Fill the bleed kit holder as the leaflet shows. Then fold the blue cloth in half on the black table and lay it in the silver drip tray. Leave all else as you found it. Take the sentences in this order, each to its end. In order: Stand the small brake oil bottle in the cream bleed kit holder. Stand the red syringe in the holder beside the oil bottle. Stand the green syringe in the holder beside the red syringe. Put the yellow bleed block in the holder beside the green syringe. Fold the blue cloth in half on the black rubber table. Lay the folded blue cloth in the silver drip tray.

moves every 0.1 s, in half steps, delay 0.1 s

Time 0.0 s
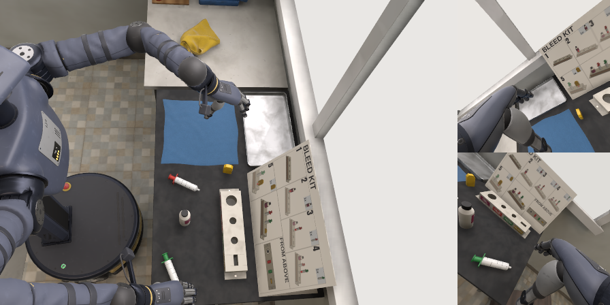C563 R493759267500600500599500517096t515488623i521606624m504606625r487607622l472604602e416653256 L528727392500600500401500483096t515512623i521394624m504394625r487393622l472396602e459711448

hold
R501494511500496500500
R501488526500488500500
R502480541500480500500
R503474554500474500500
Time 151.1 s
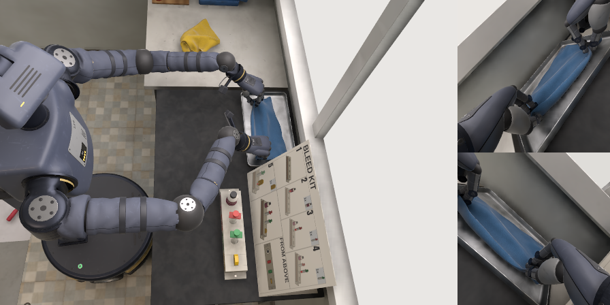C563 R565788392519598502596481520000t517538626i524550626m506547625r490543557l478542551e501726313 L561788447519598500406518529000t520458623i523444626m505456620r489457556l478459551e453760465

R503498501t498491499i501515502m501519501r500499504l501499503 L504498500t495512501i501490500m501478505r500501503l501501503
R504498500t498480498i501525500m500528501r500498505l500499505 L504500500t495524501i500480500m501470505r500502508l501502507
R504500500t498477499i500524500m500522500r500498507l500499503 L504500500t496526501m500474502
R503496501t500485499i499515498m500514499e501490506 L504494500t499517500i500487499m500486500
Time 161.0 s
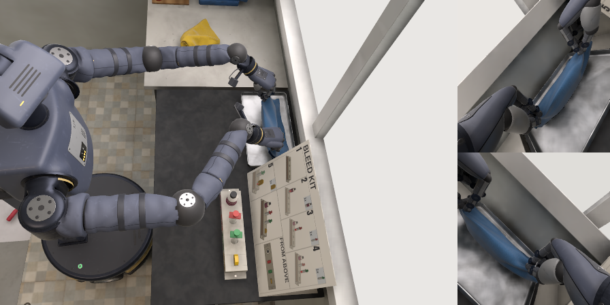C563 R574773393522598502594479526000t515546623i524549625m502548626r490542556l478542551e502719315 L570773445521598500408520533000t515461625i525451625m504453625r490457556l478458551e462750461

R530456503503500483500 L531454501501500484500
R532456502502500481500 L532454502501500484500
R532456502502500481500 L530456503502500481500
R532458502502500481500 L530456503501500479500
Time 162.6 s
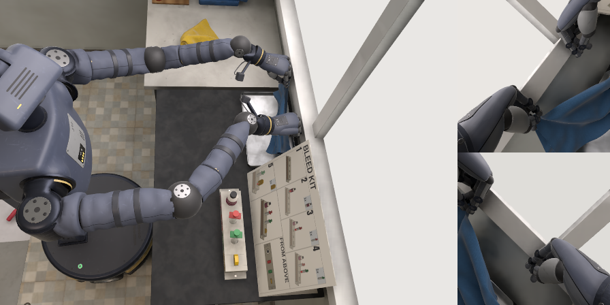C563 R588751395553585505582448525000t515550622i525550626m507530616r490543556l478542551e501715318 L585751446553585502420549534000t516457624i525450626m506471615r490458554l478458551e467748458

R522504496t502511495 Lm499489506
Rt500496501i499499499m501520508r500499502l501499502
Rr500498505l501498504
Rt500498501i499498499m501519509r500498506l501498506
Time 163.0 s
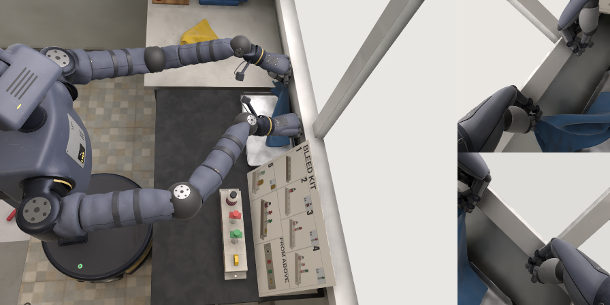C563 R588751394553585505582448524000t515547623i525551625m505530615r490542557l478541552e501715318 L585751446553585502420550534000t516457624i525450626m505471615r490458554l478458551e467748458

Rr500499504l500499504
Rt500498501i499498500m502519510r500500503
Rt501497501i499499500r500500503l500500501
Rt501496502m501519509r500500503l501500502
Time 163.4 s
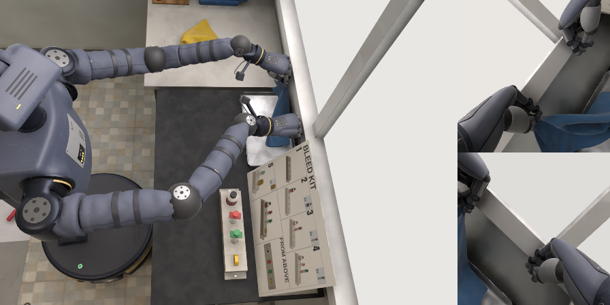C563 R588751394553584505581447524000t515547623i525552626m504531616r490540561l478539556e501715317 L585751446553585502420550534000t515457624i525450626m504471615r490458554l478458551e467747458

Rr500501504
Rt501496501i500499500l500500502
Rt501496501m500519509
Rr499501503
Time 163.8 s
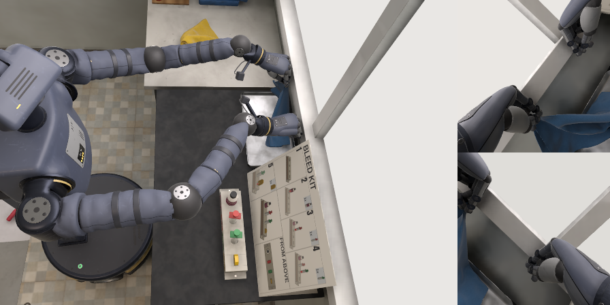C563 R588751394554584506581447524000t516547624i525553627m505532616r491539563l479539559e501715317 L585751446553585502420549534000t515457624i525450626m504471615r490458554l478458551e467747458

Rl500500501
hold
Rt501497501
Ri500499500m499519509
Rt502497501
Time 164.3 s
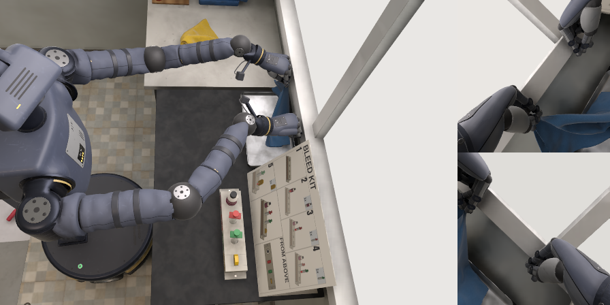C563 R588751395554584505581447524000t516547624i525552626m505532616r490539564l478539559e501715318 L585751446553585502420549534000t515457624i525450626m504471615r490458554l478458551e467747458

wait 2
Ri499500500m498518509
Ri500501500
Rt501496501
hold
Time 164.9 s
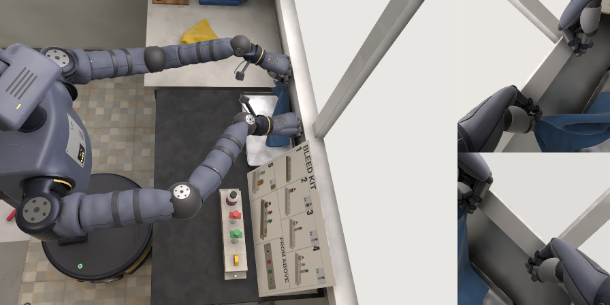C563 R588751395554584505581447524000t516547624i525553626m506532615r490539564l478539559e501715318 L585751446553585502420549534000t515457624i525450626m504471615r490458554l478458551e467747458

hold
Rm497518509
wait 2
Rm496518509
hold
Rt501496500i501502500
Rr500501502
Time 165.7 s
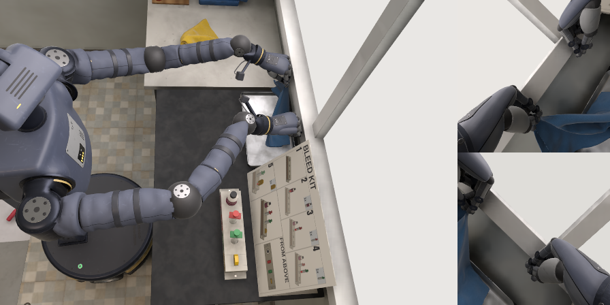C563 R588751395554584505581447524000t516546624i525552626m507532615r490539564l478539559e501715318 L585751446553585502420549534000t515457624i525450626m504471615r490458554l478458551e467747458

hold
Rt500497501m495517509
Rt501498501r500501501l501500499
Rm494517509
Rt501497501i501502501
hold
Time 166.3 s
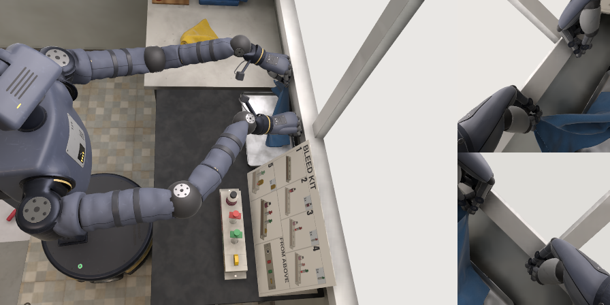C563 R588751396553584505581447525000t516546623i526552626m507532615r491539564l479539559e501715318 L585751446553585502420550534000t515457624i525450626m504471615r490458554l478458551e467747458

hold
Rt501498500
Rr499501500l500500499
Ri500499500
Rt500499501m493516508r499502499l500500499
Ri500498499r500501499l500500498
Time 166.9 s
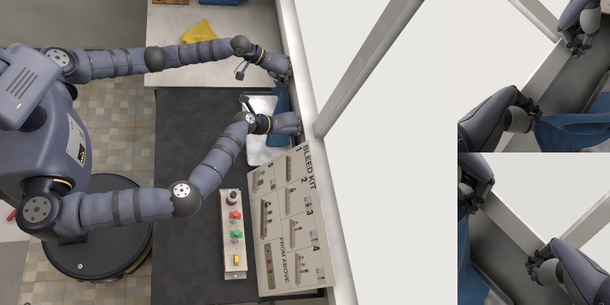C563 R587751396553584505581447525000t518546623i527554627m507532616r490539563l479539558e501715318 L585751446553585502420550534000t515457624i525450626m504471615r490458554l478458551e467747458

R514504487t500497501i500501500m493517508l500500499 L517504499
R490504485t500486502i501510502m493525509r500500502l500500501 L511504499
R468504484t500475501i502521501m493534507 L505502497
R451504486500500509500t499474501i501523501m496529504l500500502e503480465 L498502496
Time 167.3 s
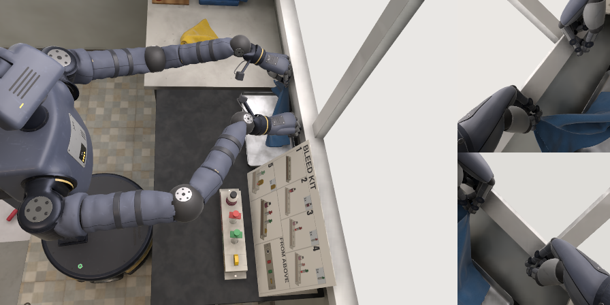C563 R584751394553585505582448524008t518535625i528561628m501555624r490540564l479539558e502713313 L584751446553585502420549534000t515456624i525450626m504470616r490458555l478458551e466748459

R440504491499500512500t499483499i499515499m500519500r500500502 L493502494
R438500490499500516500i498508498m502509500r500500502l500500501 L488502494
R437498488498500519500t499498500i497502498 L486502498
R437496488498500519500i498500499m502501501 L485498501t501493497i496509497m501493505
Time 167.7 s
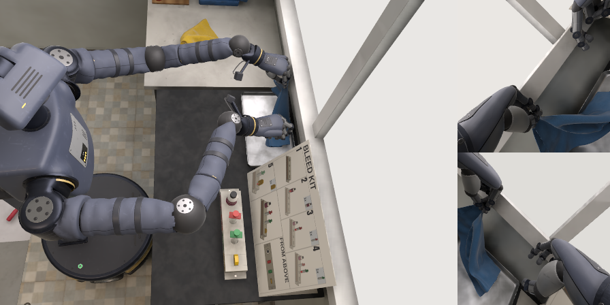C563 R572751392545589504586455524041t517518624i526576627m501574624r490540566l478539559e502710308 L583752445551586502419548534000t515454623i526449626m505466618r490457555l478458551e465748460

R440496491498500519500t499501501m502500501e498480481 L486498502t501493497
R447498490498500519500t499501500e497480479 L487500502t501492497
R455498490499500516500i499499500m502500500 L490500498m501494504
R467498491499500512500m502500500 L493500494t501491496i496510496
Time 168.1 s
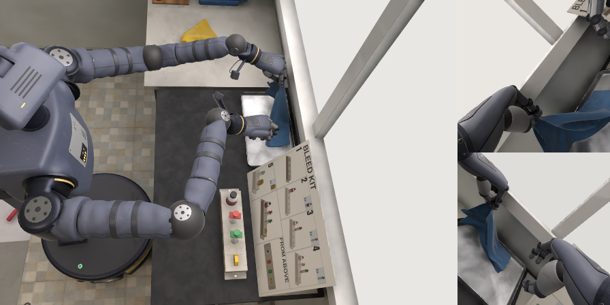C563 R559751390533594504591467525041t516519625i525576626m503574625r490540566l478539559e501707303 L580751446551586502419547534000t515454623i525449626m504465618r490457556l478458551e463750462

R480498494499500507500m502500500 L495500498
R488500497 Lt502490496
Rt500501500i500499499m502500500 L498498501
Rm501500500 Lm501495504
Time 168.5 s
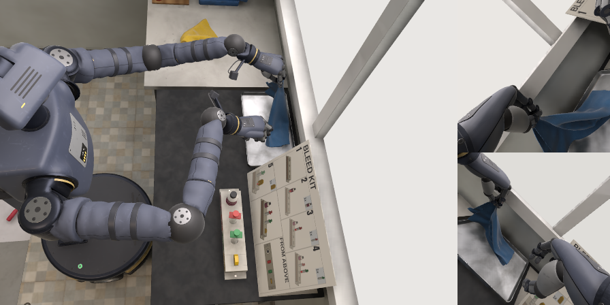C563 R555750389529596503592471525041t515519624i524575626m505574625r490540566l478539559e501706301 L579752446551586502419547534000t515454623i525449626m504465618r490457556l478458551e462750462

R500498500501500502500 Li496511496
Lt502489496
Lt502489495m501495503
Lt502488495
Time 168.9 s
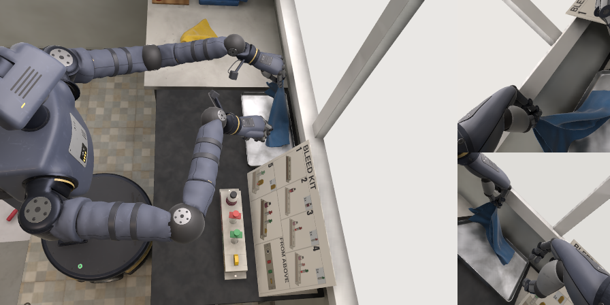C563 R555750389529596504592471525039t515519625i524574625m506574625r490540566l478539559e501706301 L579751446551586502419547534000t515454623i525449626m504465618r490457556l478458551e462750462

hold
Li496512495
Lt502487494
R500500500
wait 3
R493498499507502501500t500495500i500505500m500505500 L488484497499496498500
R488494497515506504500t500490500i500510500m500510500 L473470495498492496500
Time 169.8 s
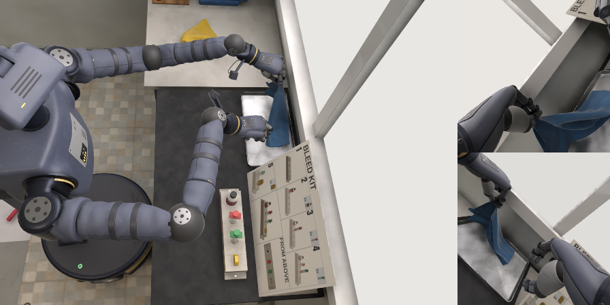C563 R554750389529596504593471525040t515519625i524574625m506574625r490540566l478539559e501706301 L578751446551586502419547534000t515454623i525449626m504465618r490457556l478458551e462750462

R482492495520508506500 L461458492497488495500
R480492496524508504500 L455452490495488494500
R480492496527508505500 L455448493495488494500t502488495m501496503
R480492496525508506500e497510470 L455450493497486495500
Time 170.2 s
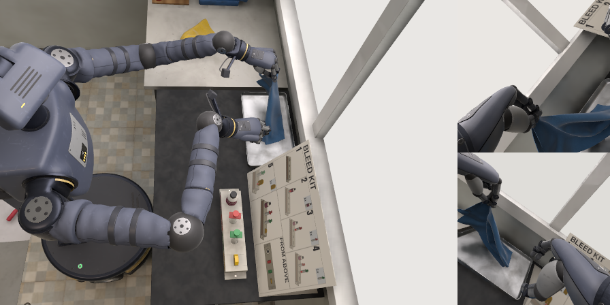C563 R551749389526595519595471514059t515510625i524584625m506584625r490540566l478539559e501708297 L570741444555584504418552525000t515454623i525448626m504465618r490457556l478458551e458753466

R479492497525508506500e497508475 L454448491497486495500
R479492497525508506500e497514475 L455446490496486495500
R480494496526508508500e497520475 L457446489496486495500
R479494499528508507500e497518479 L461446488497486493500
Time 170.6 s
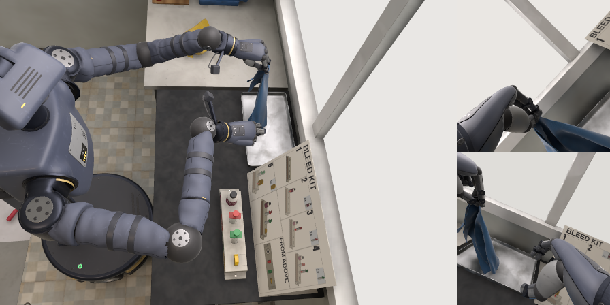C563 R546747389524591535596474503059t515510625i524584625m506584625r490540566l478539559e500711291 L560730442558581508419556515000t515454623i525449626m504465618r490457556l478458551e455754468

R479494499527510505500 L465444486497486493500
R479494501525510506500 L466440485495484494500e514480498
R479494503525508506500 L470438483495484494500
R478494506525508506500 L474438482497484493500
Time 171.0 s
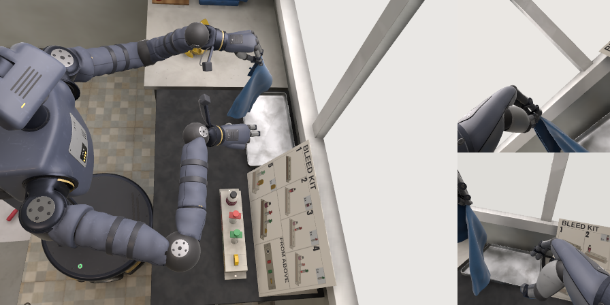C563 R541745389523583551597479491059t515510625i524584625m506584625r490540566l478539559e500716287 L552717440561578512421561503000t515454623i525448626m504465618r490457556l478458551e457751468

R478494506525508506500 L477438480497484493500
R479494508525508506500 L478438482497484493500
R477496508525508506500 L478438482497484493500
R477494508527508505500 L478436482495484494500
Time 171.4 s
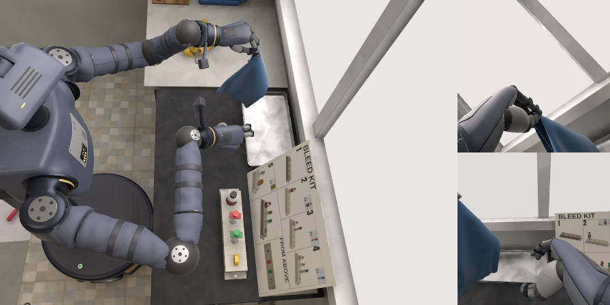C563 R537744392523572565597485481059t515510625i524584625m506584625r490540566l478539559e499721285 L547703436564575517425566492000t515454623i525448626m504465618r490457556l478458551e463746464

R478494510527508505500e498522501 L477436480495484494500
R478496510525508506500 L479438479497484493500
R478496510523508507500 L481444483497484493500
R480496509522508505500 L482450486497486495500
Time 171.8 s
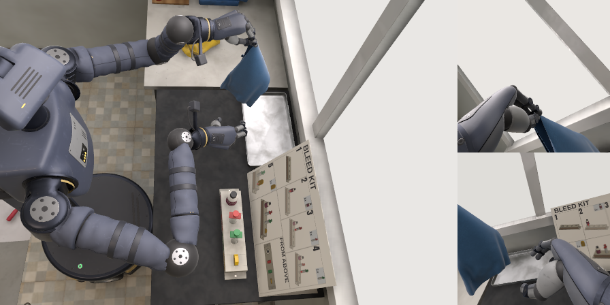C563 R532742394525559576596494473059t515510625i524584625m506584625r490540566l478539559e499727285 L542689432566572522431569480000t515454623i525448626m504465618r490457556l478458551e470737459

R486496507517506503500 L486462489498490496500
R489496505512504503500 L489472492498492496500
L496484495
R496500502 L499494498
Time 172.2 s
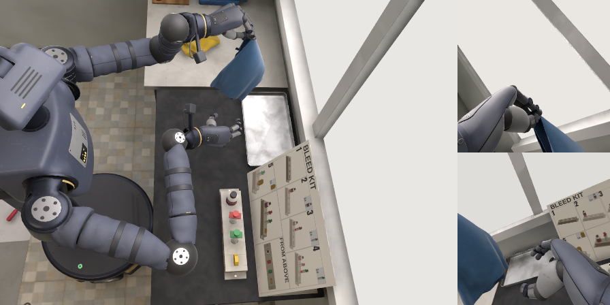C563 R529741396527551582595500469059t515510625i524584625m506584625r490540566l478539559e498732286 L539681430566571526434571474000t515454623i525448626m504465618r490457556l478458551e474729455

R498500501500500500500 L500498500
hold
hold
hold
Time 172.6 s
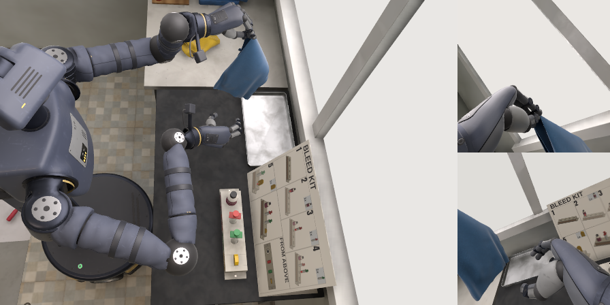C563 R529741396527550582595500468059t515510625i524584625m506584625r490540566l478539559e498732286 L539681430566571526434571474000t515454623i525448626m504465618r490457556l478458551e474729455

hold
hold
hold
hold
